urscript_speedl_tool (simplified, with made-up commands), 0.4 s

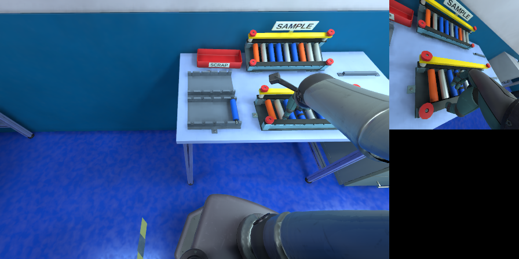R 341 496 390, 0 100 0, 61 0 79, 41, tips 15 19 124, 23 75 126, 6 75 125, -10 40 66, -21 39 60. Base. Camera 573, 0 85 53, 100 0 0

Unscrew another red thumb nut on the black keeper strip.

speedl(in_tool([-0.185, 0.138, -0.012, 0.01, 0.00, 0.55]), a=5)
rq_move(146)
set_thumb([0.000, 0.000, 0.000])
set_index([0.000, 0.000, 0.000])
set_middle([0.000, 0.000, 0.000])
set_ring([0.000, 0.000, 0.000])
set_little([0.000, 0.000, 0.000])
set_base([0.000, 0.000, 0.000])
